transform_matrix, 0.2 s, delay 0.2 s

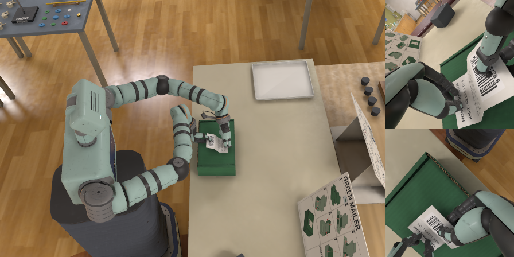R 494 116 126, 86 -25 -44, -45 5 -89, 0, tips 12 32 104, 16 41 105, 4 40 103. L 565 102 99, 0 0 -100, -15 99 0, 8, tips 13 -29 104, 18 -50 105, 3 -49 105. Base. Camera 425 -829 1519, 0 59 -80, 98 -15 -11
right matrix: -0.246 -0.446 0.860 0.494 -0.967 0.047 -0.252 0.116 0.072 -0.894 -0.443 0.126; gripper: 0.000; thumb: 0.012 0.032 0.104; index: 0.016 0.041 0.105; middle: 0.004 0.040 0.103
left matrix: -0.989 -0.147 0.000 0.565 -0.147 0.989 -0.004 0.102 0.001 -0.004 -1.000 0.099; gripper: 0.008; thumb: 0.013 -0.029 0.104; index: 0.018 -0.050 0.105; middle: 0.003 -0.049 0.105
base: 0.000 0.000 0.000

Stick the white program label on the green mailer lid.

right matrix: -0.246 -0.447 0.860 0.494 -0.967 0.047 -0.252 0.116 0.072 -0.893 -0.444 0.126; thumb: 0.012 0.046 0.098; index: 0.016 0.033 0.102; middle: 0.004 0.035 0.100
left matrix: -0.989 -0.147 0.000 0.565 -0.147 0.989 -0.004 0.102 0.001 -0.003 -1.000 0.090; middle: 0.003 -0.049 0.106
